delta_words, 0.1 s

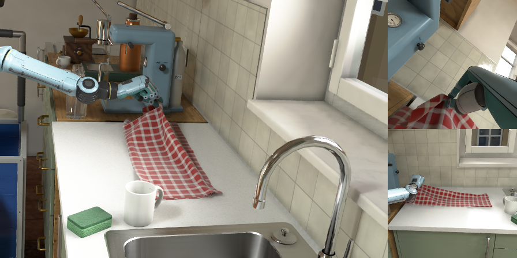R -68 594 1908, 77 60 22, 57 -80 17, 0, tips 18 47 149, 20 65 150, 8 53 75, -12 51 67, -26 50 60. Camera 711, 4 34 94, 99 -11 0

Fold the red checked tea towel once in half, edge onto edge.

R right 19 down 13 away 6 tipnear 3 tipleft 9t501514495i502484494m500500500r500500500l500500500
